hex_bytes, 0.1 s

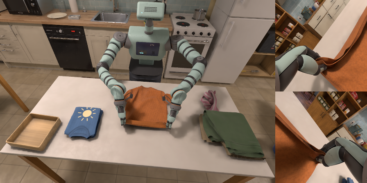R -70 741 490, 1 99 -10, 15 -10 -98, 0, tips 13 38 103, 18 45 105, 5 45 104. L 202 742 469, -4 99 -10, 30 11 95, 0, tips 14 -37 103, 18 -47 106, 4 -44 104. Base. Camera 1610, 2 70 72, 100 -2 0

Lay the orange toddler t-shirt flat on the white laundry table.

800800800800800800FFF800800800800800800800800800800800800800800800FFF8008008008008008008008008008B1800800
